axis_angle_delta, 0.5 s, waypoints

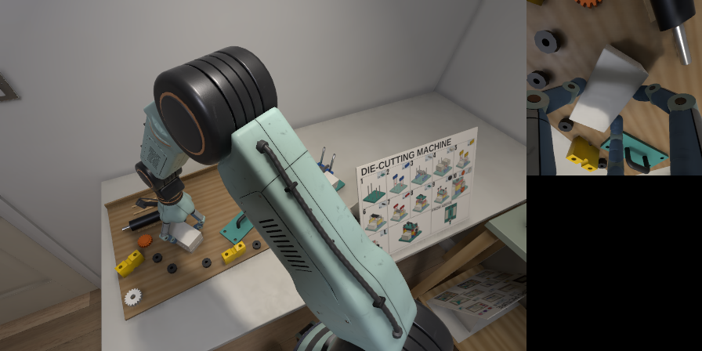R 487 91 53, 0 0 -100, 32 -95 0, 56, tips 0 -46 146, 25 18 145, -25 18 145. Base. Head -39 48. Camera 34 160 721, 52 -42 -74, -63 -78 0

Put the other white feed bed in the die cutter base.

position: -0.6 -5.0 4.4; rotation: 0.01 0.01 -1.00 12.3; gripper: 4.1; thumb: 0.0 2.0 -0.4; index: -0.1 -1.5 -0.2; middle: 0.1 -1.7 -0.3
base: 0.0 0.0 0.0
head: 0.1 0.0
